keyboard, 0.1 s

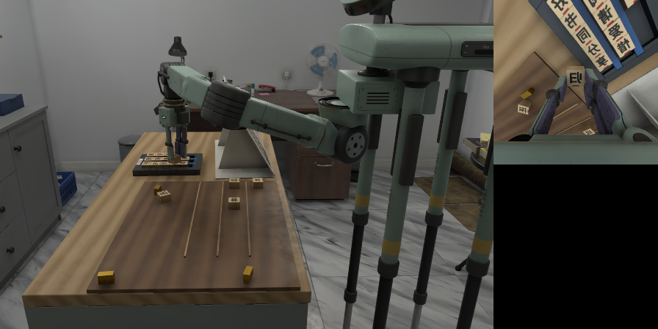R -223 422 1234, -2 100 -4, 62 4 78, 29. Base. Camera 508, 0 35 94, 100 0 0

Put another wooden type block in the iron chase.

> a2 w13 k1 q4 x10
